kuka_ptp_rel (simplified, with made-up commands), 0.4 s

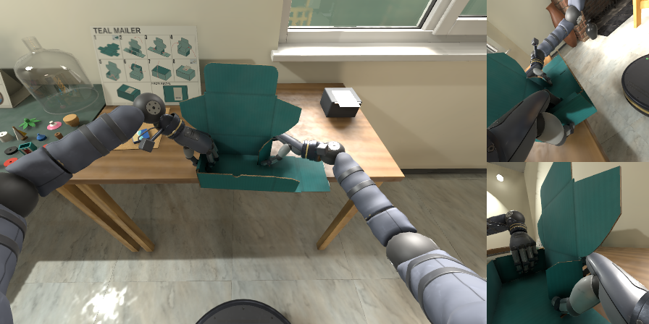R joints 35 24 -32 70 116 -54 -35, 598 -55 808, -17 84 -51, 77 44 47, 56, tips 21 12 125, 20 83 125, 4 83 125, -13 77 122, -27 80 110. L joints 65 40 -67 87 100 -72 -53, 535 125 815, 0 0 -100, 4 100 0, 4, tips 16 -40 122, 21 -59 124, 4 -61 123, -12 -63 121, -27 -62 109. Torso joints 590. Base. Head 0 49. Camera 128 1 1299, 66 0 -75, 0 -100 0

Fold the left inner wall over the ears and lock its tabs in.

R: PTP_REL {A1 0.00, A2 0.01, A3 -0.02, A4 0.05, A5 -0.02, A6 0.03, A7 0.04}
R: GRIP(59.1)
L: PTP_REL {A1 0.16, A2 0.13, A3 0.14, A4 0.12, A5 0.12, A6 -0.23, A7 0.10}
L: GRIP(0.0)
L: SET_thumb({thumb_x -0.4, thumb_y -1.2, thumb_z 0.1})
L: SET_index({index_x 0.0, index_y 2.2, index_z 0.4})
L: SET_middle({middle_x -0.1, middle_y 2.2, middle_z -0.4})
L: SET_ring({ring_x 0.0, ring_y 3.5, ring_z 0.0})
L: SET_little({little_x 0.0, little_y 1.0, little_z 0.0})
